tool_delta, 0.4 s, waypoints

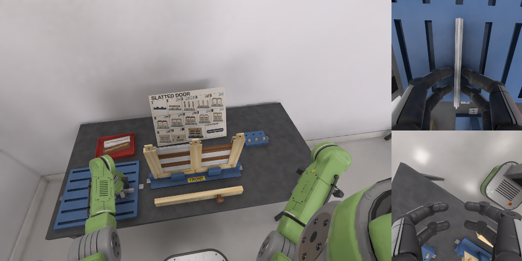R 417 714 258, 11 99 -4, -72 6 -69, 25, tips 18 -20 131, 18 20 131, -18 20 130, -18 -20 131. L -350 876 320, 0 100 0, -15 0 99, 17, tips 18 16 146, 18 -16 146, -18 -16 147, -18 16 147. Base. Head -9 52. Camera 1633, 0 78 62, 100 0 0

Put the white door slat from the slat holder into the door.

R500500500500500500499t500500499i500500500m500499500r500500500 L500500500500500500487t500495500i500508500m500508500r500493500 B500500500
